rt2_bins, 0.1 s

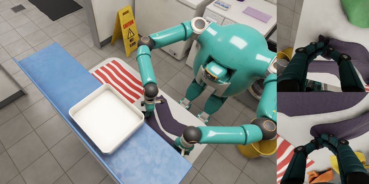R 538 -155 877, 0 1 -100, 59 81 1, 0, tips 0 -9 146, 12 3 147, -12 5 147. L 584 112 878, 0 0 -100, 37 -93 0, 0, tips 0 7 146, 12 -5 146, -12 -6 146. Base. Camera 929 112 1809, -41 -37 -83, -69 72 2

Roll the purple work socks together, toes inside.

0 125 128 136 128 128 128 255 128 128 128 128 128 128 128 128 128 126 128 136 128 128 128 255 128 128 128 128 128 128 128 128 128 128 128 128
